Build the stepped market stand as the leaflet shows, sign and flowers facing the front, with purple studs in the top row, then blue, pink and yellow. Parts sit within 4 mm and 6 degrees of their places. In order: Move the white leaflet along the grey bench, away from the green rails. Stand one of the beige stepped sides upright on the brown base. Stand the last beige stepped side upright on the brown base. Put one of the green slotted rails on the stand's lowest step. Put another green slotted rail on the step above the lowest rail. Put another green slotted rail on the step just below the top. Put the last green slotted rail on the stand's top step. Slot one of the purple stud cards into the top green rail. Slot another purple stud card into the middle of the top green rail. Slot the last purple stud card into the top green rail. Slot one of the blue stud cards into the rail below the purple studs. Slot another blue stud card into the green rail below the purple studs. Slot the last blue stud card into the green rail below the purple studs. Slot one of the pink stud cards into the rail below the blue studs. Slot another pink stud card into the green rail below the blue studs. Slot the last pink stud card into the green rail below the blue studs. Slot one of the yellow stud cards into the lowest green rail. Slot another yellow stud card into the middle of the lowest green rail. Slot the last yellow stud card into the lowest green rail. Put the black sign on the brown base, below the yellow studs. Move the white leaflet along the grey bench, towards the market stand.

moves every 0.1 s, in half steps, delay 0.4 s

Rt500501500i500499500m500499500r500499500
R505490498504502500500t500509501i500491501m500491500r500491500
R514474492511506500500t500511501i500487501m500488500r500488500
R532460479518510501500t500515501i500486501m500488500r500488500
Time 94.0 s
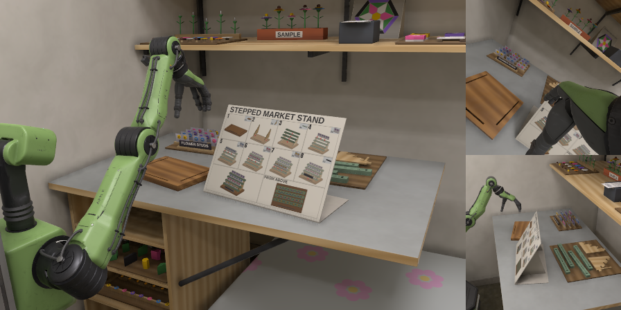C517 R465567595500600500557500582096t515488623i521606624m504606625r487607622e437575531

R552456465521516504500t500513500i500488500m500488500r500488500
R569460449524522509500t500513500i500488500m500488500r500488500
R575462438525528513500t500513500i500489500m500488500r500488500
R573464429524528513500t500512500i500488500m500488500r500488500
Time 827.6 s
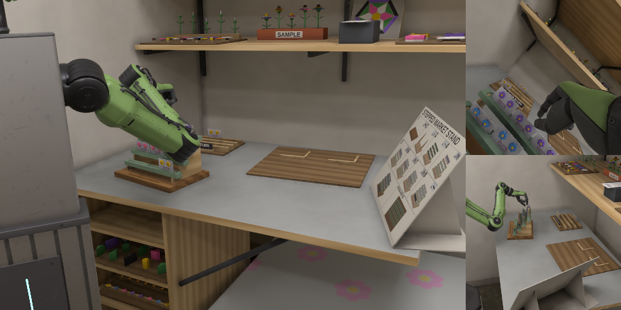C517 R443576647530592526536464586000t520537624i521557626m506534578r490533567e459584567

R583548579498504503500
R589560564504506505500
R589566549508508506500
R578560530511510506500
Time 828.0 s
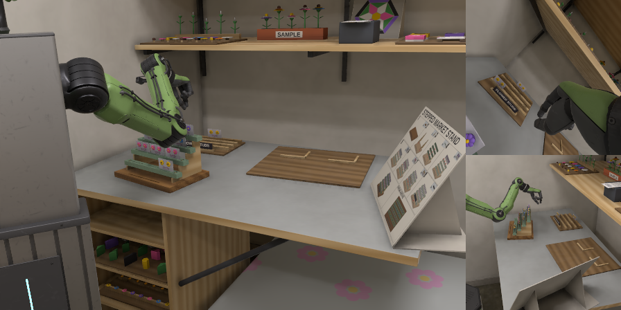C517 R456576670532594514534475591000t520537624i521557626m506534578r490533567e449576580

R562548518509508505500
R544534509508506503500
R529520502506504502500
R516510499
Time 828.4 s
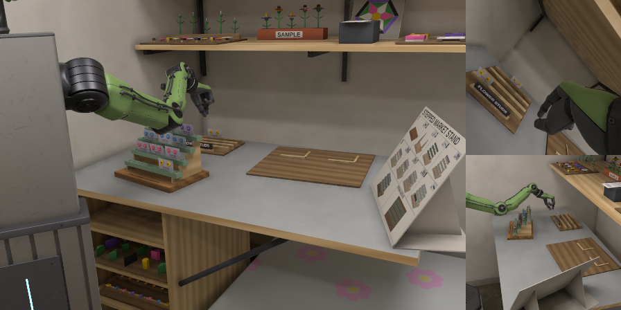C517 R474588684528595512538477589000t520537624i521557626m506534578r490533567e447568585

hold
hold
hold
hold
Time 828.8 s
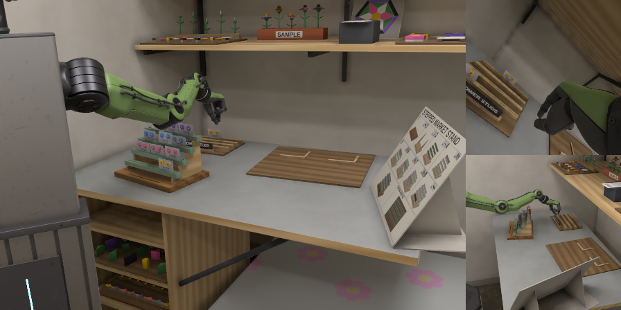C517 R483596687526595515543474587000t520537624i521557626m506534578r490533567e448565586

hold
hold
R500498497
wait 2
R500500500500500500500
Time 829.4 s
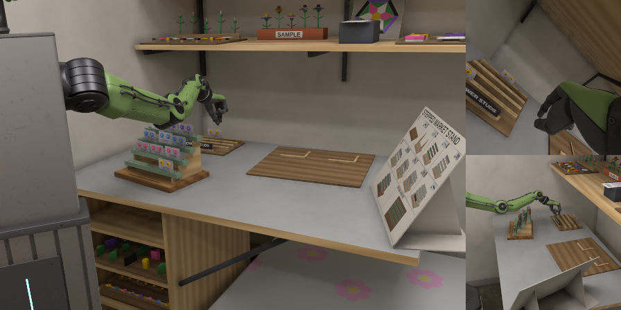C517 R484597687526595516543474586000t520537624i521557626m506534578r490533567e449565586

hold
B503500495
B510500483
R502500501 B520499465
R503502502 B530499448
B536498437
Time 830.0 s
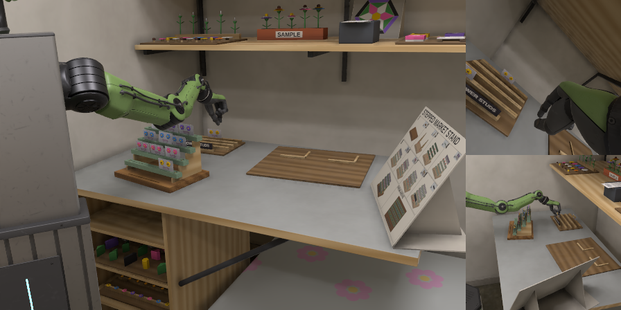C517 R484597687526595516543474586000t520537624i521557626m506534578r490533567e449565586

R502502501 B538497433
B537497436
R501498498502500501500 B532498447
R497500501 B523499461
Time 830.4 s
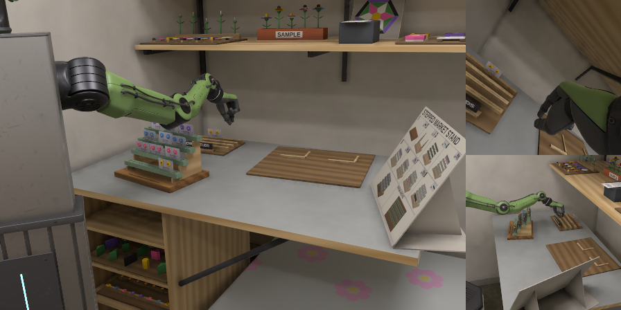C517 R499596684528595513551474582000t520537624i521557626m506534578r490533567e455565587

B513499478
R497496497 B507499492
R494496498 B510499499
R496498501 B516499499
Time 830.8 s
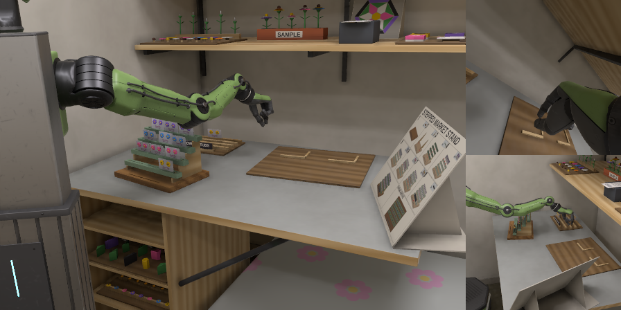C517 R530597674530595508566474571000t520537624i521557626m506534578r490533567e469565586

B513499499
B508499505
B510500519
R498494495 B519500536
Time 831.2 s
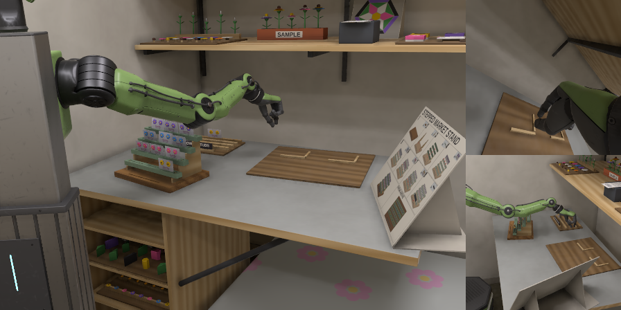C517 R537596672530595507569473568000t520537624i521557626m506534578r490533567e471565587

B528501552
R493508512 B535501563
R495502506 B537502566
B535502565
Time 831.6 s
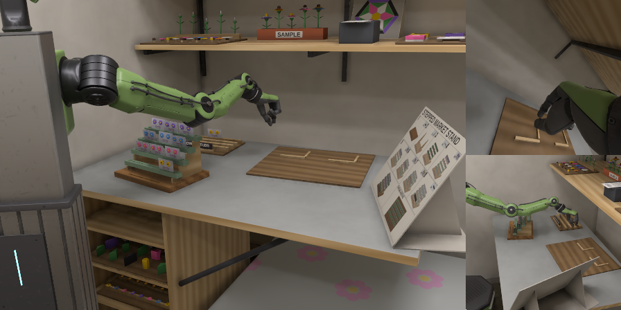C517 R534596680530595508567473569000t520537624i521557626m506534578r490533567e470566594

B531501557
B524501544
R504500498 B515500529
hold
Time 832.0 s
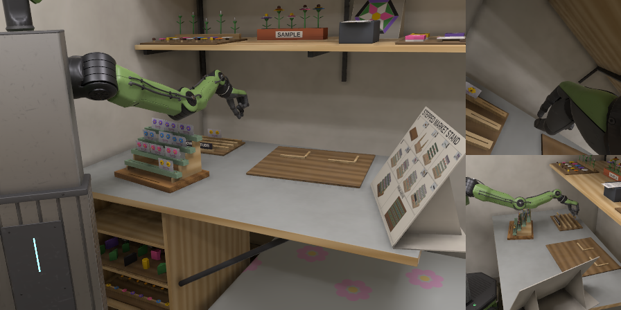C517 R500597720528595512554474580000t520537624i521557626m506534578r490533567e452566623

R508496493
hold
hold
hold
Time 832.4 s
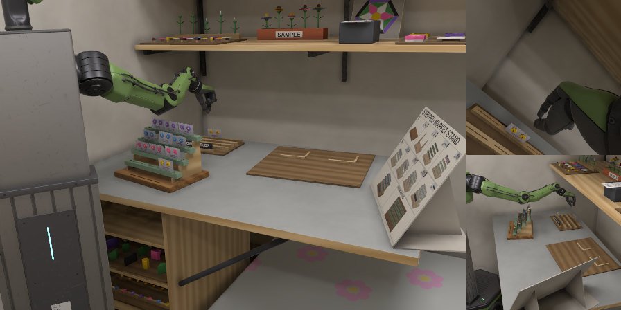C517 R469597746526595516543474587000t520537624i521557626m506534578r490533567e435566643

hold
hold
hold
hold
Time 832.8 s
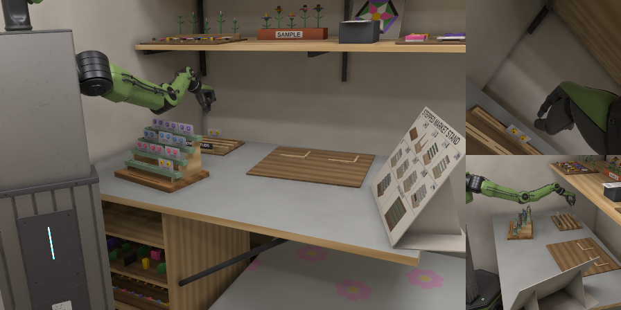C517 R470596745526595516543473586000t520537624i521557626m506534578r490533567e435566643

hold
R506514505503500500500
R515530510504498501500
R521544512507498501500
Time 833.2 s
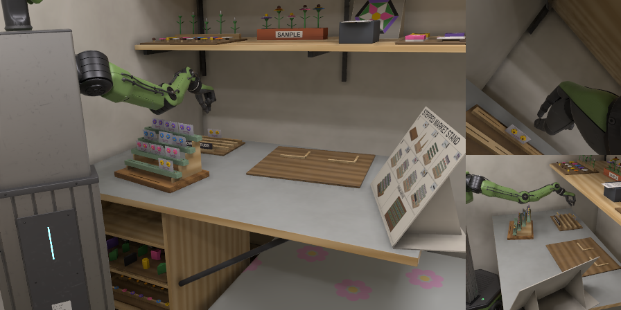C517 R470596745526595516543473586000t520537624i521557626m506534578r490533567e436566643

R523550510509496502500
R519544505507498501500
R512528502506498499500
R504514501
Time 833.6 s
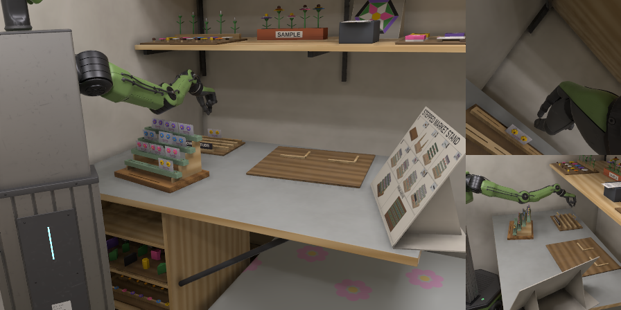C517 R471600746526595518543472586000t520537624i521557626m506534578r490533567e435565644

hold
R500500500
hold
hold
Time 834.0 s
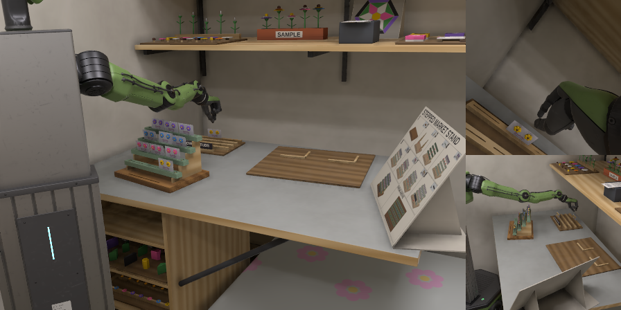C517 R475609748525594523541468585000t520537624i521557626m506534578r490533567e434564645

R500510500e500510500
R500524500e500526500
R500534500e500536500
R500532500e500532500
R500518500e500518500
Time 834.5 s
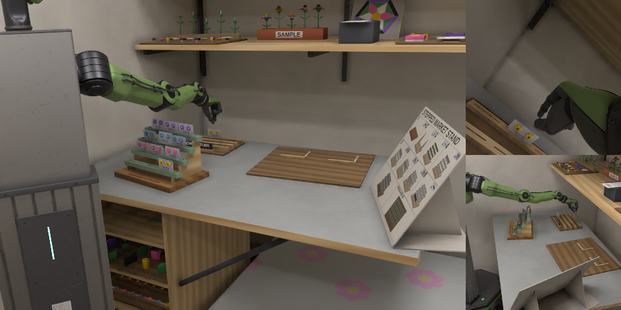C517 R476609748525594524541468585000t520537624i521557626m506534578r490533567e434563645

hold
hold
hold
hold
